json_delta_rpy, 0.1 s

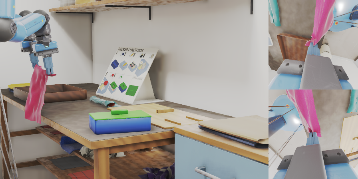R 304 -36 183, 15 -2 -99, 98 -10 15, 2. L 330 194 192, 16 -1 -99, -98 9 -16, 2. Base. Camera -421 -1776 344, 55 83 -13, 83 -55 -1

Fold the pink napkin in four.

{"right": {"position": {"x": 6.3, "y": -0.7, "z": -5.5}, "rotation": {"roll": 0.2, "pitch": 0.3, "yaw": 0.0}, "grip": 0.05}, "left": {"position": {"x": 6.9, "y": -0.3, "z": -5.7}, "rotation": {"roll": 0.0, "pitch": 0.3, "yaw": 0.0}, "grip": 0.00}}
